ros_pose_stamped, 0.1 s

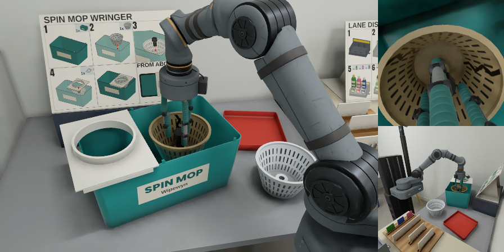R 488 370 157, 0 -1 -100, -67 74 -1, 52. Camera -190 466 691, 79 -14 -59, -16 -99 2
pose: {position: {x: 0.4880, y: 0.3701, z: 0.1572}, orientation: {x: 0.362, y: -0.932, z: 0.004, w: 0.003}}
gripper: {position: 0.0516}

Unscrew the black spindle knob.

pose: {position: {x: 0.4879, y: 0.3703, z: 0.1454}, orientation: {x: 0.362, y: -0.932, z: 0.004, w: 0.002}}
